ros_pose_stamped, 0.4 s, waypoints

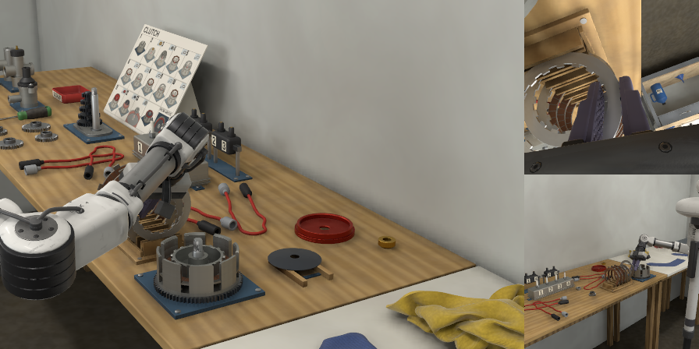R 642 144 105, -32 56 -76, -94 -31 17, 17. Base. Camera 541 -1226 648, 22 92 -33, 97 -23 1
pose: {position: {x: 0.6418, y: 0.1444, z: 0.1051}, orientation: {x: -0.743, y: 0.574, z: 0.318, w: 0.131}}
gripper: {position: 0.0170}
base: {forward: 0.0000, left: 0.0000, turn_left: 0.000}

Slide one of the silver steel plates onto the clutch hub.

pose: {position: {x: 0.6643, y: 0.1092, z: 0.1357}, orientation: {x: -0.848, y: 0.454, z: 0.173, w: 0.211}}
gripper: {position: 0.0081}
base: {forward: 0.0001, left: 0.0003, turn_left: 0.000}
